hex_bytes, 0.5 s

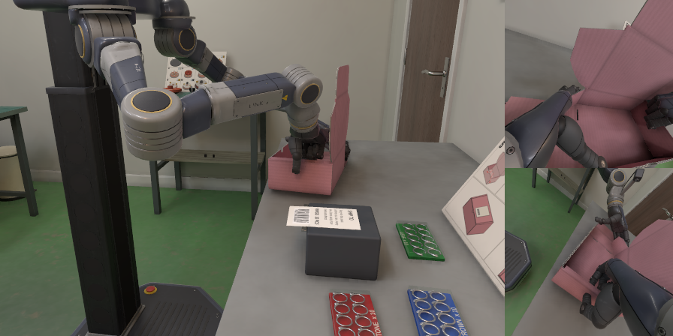R 107 306 871, -2 100 -8, 29 8 95, 4, tips 18 33 108, 19 54 104, 6 49 67, -10 43 56, -22 42 51. L 178 304 1066, -27 49 -83, -96 -15 23, 96, tips 22 37 105, 22 -130 107, 4 -130 108, -12 -131 104, -31 -125 83. Base. Camera 1158, 0 32 95, 100 1 0

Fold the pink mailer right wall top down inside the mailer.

7FC804866800800800FFF8008008008008008007FF80A80D8008008008008008008008008008008008000007ED7F78077EE7FF8078008008008007FF7FF800800800800800800
